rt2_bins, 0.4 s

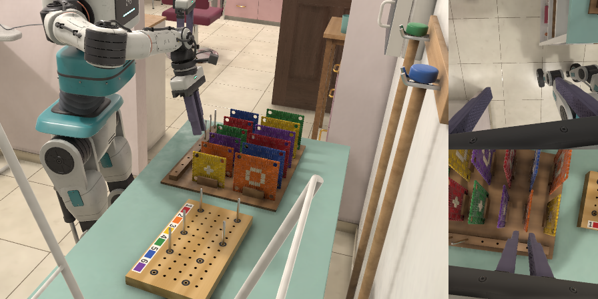R 416 -198 141, 25 -5 -97, -17 -99 1, 19. L 241 350 222, 0 0 -100, 0 -100 0, 128. Base. Camera 668 -1453 775, -12 87 -48, 98 17 6

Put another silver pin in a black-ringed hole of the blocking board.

0 123 204 122 128 128 128 218 128 128 128 128 128 128 0 128 128 128
